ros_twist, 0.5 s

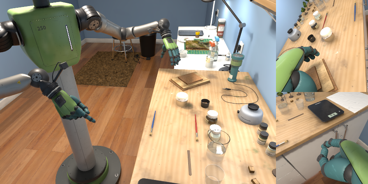R 460 -61 144, -1 60 -80, 97 -20 -16, 0, tips 33 78 94, 29 110 121, 5 41 64, -10 38 59, -22 37 54. L 340 551 142, 0 -9 -100, -95 30 -2, 96, tips 15 22 117, 21 -116 118, 4 -117 119, -13 -118 116, -28 -113 96. Camera 1093 -277 635, -66 52 -54, 64 77 -5

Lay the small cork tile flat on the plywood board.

right_twist: {linear: {x: 0.000, y: 0.000, z: 0.000}, angular: {x: 0.00, y: 0.00, z: 0.00}}
right_gripper: {position: 0.000}
right_thumb: {thumb_x: 0.000, thumb_y: 0.000, thumb_z: 0.000}
right_index: {index_x: 0.000, index_y: 0.000, index_z: 0.000}
right_middle: {middle_x: 0.000, middle_y: 0.000, middle_z: 0.000}
right_ring: {ring_x: 0.000, ring_y: 0.000, ring_z: 0.000}
right_little: {little_x: 0.000, little_y: 0.000, little_z: 0.000}
left_twist: {linear: {x: -0.004, y: -0.002, z: 0.000}, angular: {x: 0.00, y: 0.00, z: 0.00}}
left_gripper: {position: 0.096}
left_thumb: {thumb_x: 0.000, thumb_y: 0.000, thumb_z: 0.000}
left_index: {index_x: 0.000, index_y: 0.000, index_z: 0.000}
left_middle: {middle_x: 0.000, middle_y: 0.000, middle_z: 0.000}
left_ring: {ring_x: 0.000, ring_y: 0.000, ring_z: 0.000}
left_little: {little_x: 0.000, little_y: 0.000, little_z: 0.000}
